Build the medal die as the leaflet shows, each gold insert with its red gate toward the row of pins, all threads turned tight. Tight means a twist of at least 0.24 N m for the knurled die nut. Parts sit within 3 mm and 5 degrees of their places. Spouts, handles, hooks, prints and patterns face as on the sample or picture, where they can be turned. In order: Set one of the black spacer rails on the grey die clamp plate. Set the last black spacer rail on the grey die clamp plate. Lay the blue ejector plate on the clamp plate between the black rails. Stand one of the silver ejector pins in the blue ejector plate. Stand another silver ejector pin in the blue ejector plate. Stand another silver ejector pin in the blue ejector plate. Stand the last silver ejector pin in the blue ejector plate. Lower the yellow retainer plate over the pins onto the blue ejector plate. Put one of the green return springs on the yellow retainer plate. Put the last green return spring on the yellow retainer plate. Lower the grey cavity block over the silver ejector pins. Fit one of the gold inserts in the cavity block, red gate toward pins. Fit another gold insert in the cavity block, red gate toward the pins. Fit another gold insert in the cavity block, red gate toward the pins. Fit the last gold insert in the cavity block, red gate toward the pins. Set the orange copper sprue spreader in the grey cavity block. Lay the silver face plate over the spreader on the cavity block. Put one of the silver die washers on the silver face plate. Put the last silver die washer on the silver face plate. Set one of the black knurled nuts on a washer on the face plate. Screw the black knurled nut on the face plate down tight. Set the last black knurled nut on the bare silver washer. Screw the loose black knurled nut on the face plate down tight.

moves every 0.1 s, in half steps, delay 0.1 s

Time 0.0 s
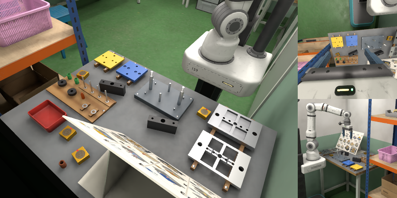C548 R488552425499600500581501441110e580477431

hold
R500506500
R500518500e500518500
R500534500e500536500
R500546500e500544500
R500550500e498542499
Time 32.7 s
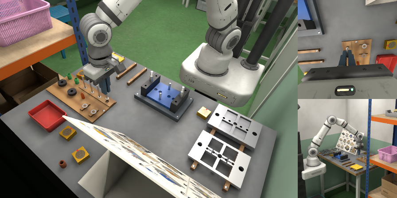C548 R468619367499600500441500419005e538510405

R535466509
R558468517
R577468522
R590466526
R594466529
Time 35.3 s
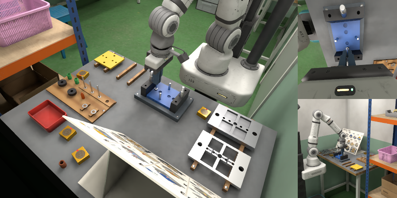C548 R514618380499600500441500419005e570496420

hold
hold
hold
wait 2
R500502500
R500506500
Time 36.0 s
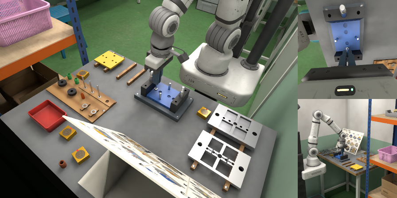C548 R514618380499600500441499419005e570496420

R500508500
hold
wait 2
R500500500500498500510
hold
hold
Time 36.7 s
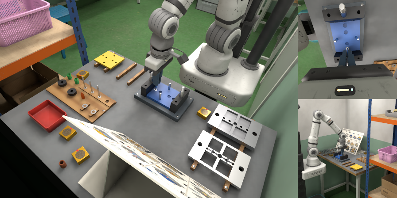C548 R514619380499600500442500419005e569496420

hold
hold
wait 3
R500480500
R500458500
R496444501
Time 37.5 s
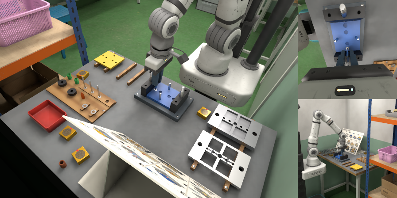C548 R514618380499600500442500418015e570496420

R488444499500500500507
R464458495
R440476493
R416496488
R402508487
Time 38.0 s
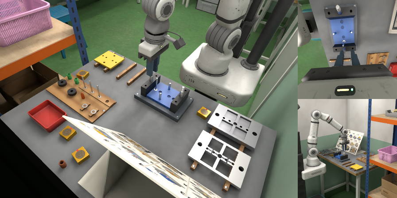C548 R507606379499600500442499418022e572495422

R396512485
R396512485
R396514485
R396514485
R402512487
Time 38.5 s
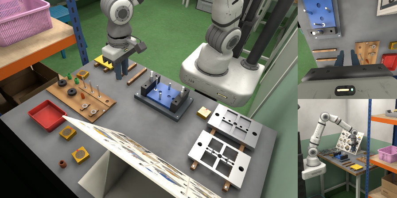C548 R479608375500600500442500419022e551502413

R414512488
R440516491
R466520495
R488512499
hold
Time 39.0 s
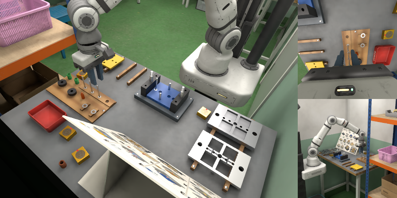C548 R460613373500600500442500419022e535511407

hold
R500500500
hold
R500508500
R502520501
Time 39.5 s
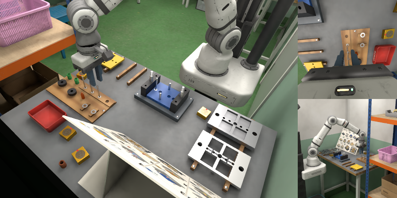C548 R459614373499600500442500419022e535511407

R500530500
R500534500
R500534500
R502530501
R500522500
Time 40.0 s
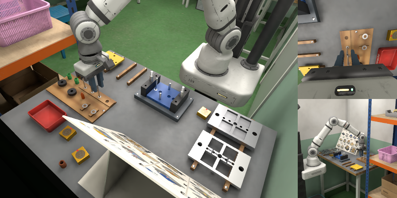C548 R459622373499600500442500419022e532514406

hold
hold
R502498501500500500478
hold
R500500500
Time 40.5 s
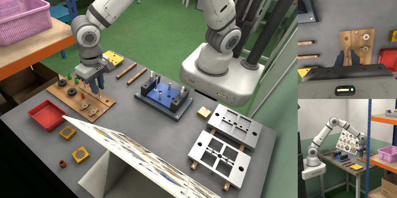C548 R460624373499600500442500419021e531514405

hold
hold
hold
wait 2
R500480500
R504458501
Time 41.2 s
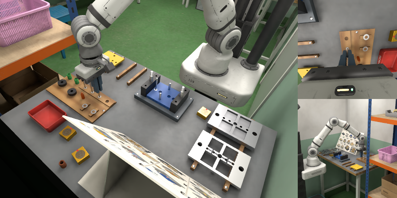C548 R460624373499600500442500418005e531514405

R513444497
R524446494
R547456487
R569466483
R590476480
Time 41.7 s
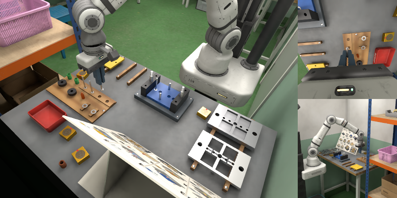C548 R465612371499600500442500419005e539509408

R604486482
R610490492
R611490504
R609490518
R604490529
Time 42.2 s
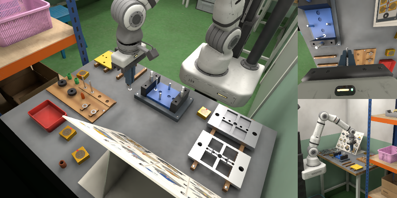C548 R493607368499600500442499419005e559500413

R594496535
R580506533
R557522525
R535534515
R519538507
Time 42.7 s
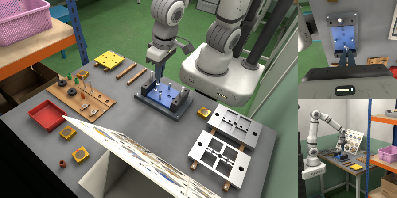C548 R516608376499600500442499418005e575495423

R508536502
R502524501
R498510499
R499502502
hold
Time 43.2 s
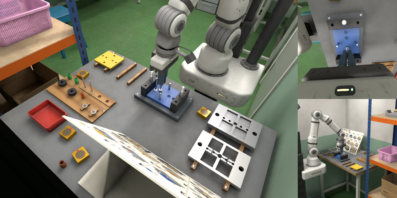C548 R518616377499600500442500418005e573495421

hold
hold
R500502500
R500506500
R500508500
R500508500
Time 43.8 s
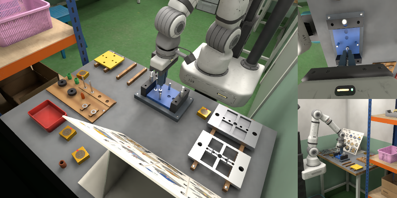C548 R518617377499600500442500418005e573496421

R500510500
R500510500
R500500500
hold
hold
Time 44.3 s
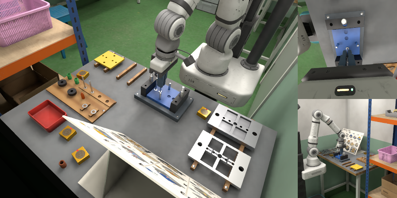C548 R518618377499600500442500418005e572496420

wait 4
R500502500
R500506500
hold
hold
hold
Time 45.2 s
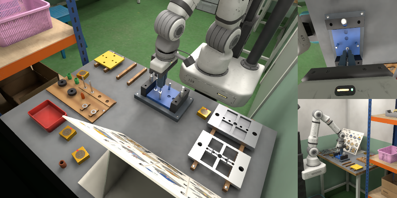C548 R518619377499600500442500418005e571496419

R500500500500502500510
hold
hold
hold
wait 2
R500480500
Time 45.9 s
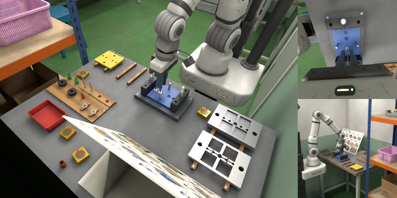C548 R518619377499600500441500419015e571496419

R500458500
R496444501
R487442501500500500507
R463456501
R438474500
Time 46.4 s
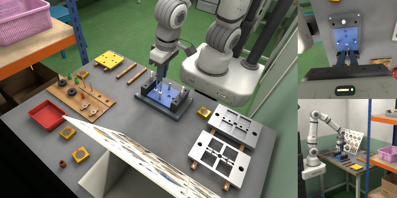C548 R517608377499600500441500419015e577495424

R413494500
R401504501
R394508501
R392508501
R392508501
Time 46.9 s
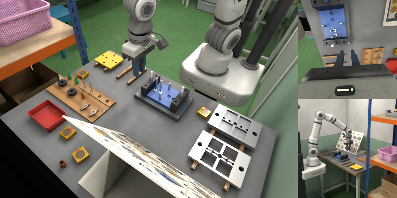C548 R494606377500600500441500419022e563498418

R392506503
R392506503
R394508501
R401508501
R411508501
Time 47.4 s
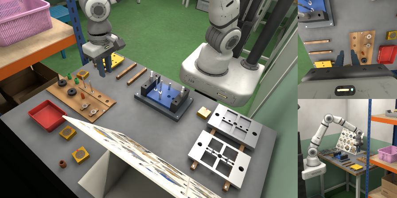C548 R465608378500600500441500419022e541507411

R438514500
R467518500
R487512501
hold
hold
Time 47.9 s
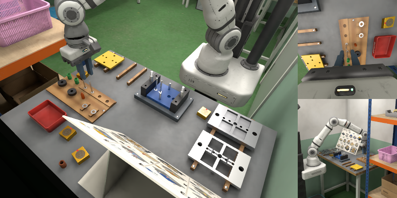C548 R450611378500600500441500419022e530514409

hold
R506518502
R507536504
R505542503
R502538501
